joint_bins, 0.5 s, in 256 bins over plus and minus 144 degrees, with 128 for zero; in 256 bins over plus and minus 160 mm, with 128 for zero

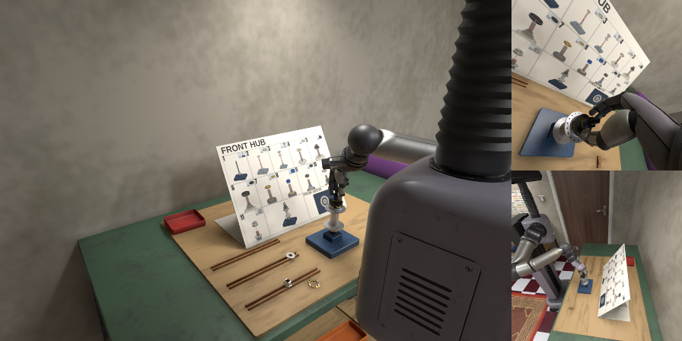R joints 143 106 39 132 -132 -86 67, 393 -356 170, -2 1 -100, 79 -61 -2, 25, tips 12 20 104, 20 58 106, 5 58 105, -8 34 55. Torso joints 842. Base. Camera -15 343 549, 67 -65 -37, -70 -72 -1

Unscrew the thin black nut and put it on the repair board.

120 99 127 113 156 118 184 80 128 128 128 128 128 128 128 128 128 128 128 128 128 128 128 128
